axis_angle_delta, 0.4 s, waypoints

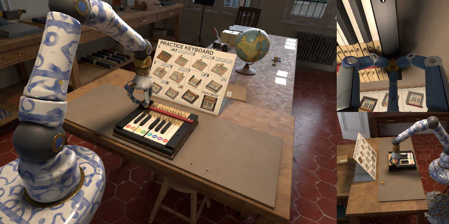R 531 10 71, 0 0 -100, 61 79 0, 19, tips 0 -18 131, 15 8 131, -15 10 131. Base. Camera -170 -461 585, 75 37 -55, 47 -88 5

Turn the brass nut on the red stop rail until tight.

position: 0.0 -0.1 0.0; rotation: 0.00 0.01 -1.00 54.8; gripper: 0.4; thumb: 0.0 1.2 -0.8; index: -1.9 -0.9 -1.5; middle: 1.8 -1.2 -1.5
base: 0.0 0.0 0.0
